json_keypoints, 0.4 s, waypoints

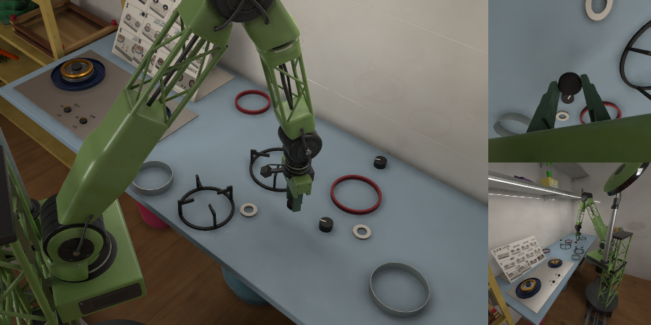R 629 -41 960, 0 0 -100, 13 99 0, 38. Base. Camera 125 -898 2077, 28 66 -70, 92 -38 0
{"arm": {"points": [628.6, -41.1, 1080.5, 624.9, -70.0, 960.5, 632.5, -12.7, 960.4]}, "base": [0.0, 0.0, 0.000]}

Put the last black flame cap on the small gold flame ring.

{"arm": {"points": [628.9, -41.7, 1080.7, 627.0, -52.1, 960.7, 629.7, -31.2, 960.7]}, "base": [-11.9, 24.7, 0.240]}
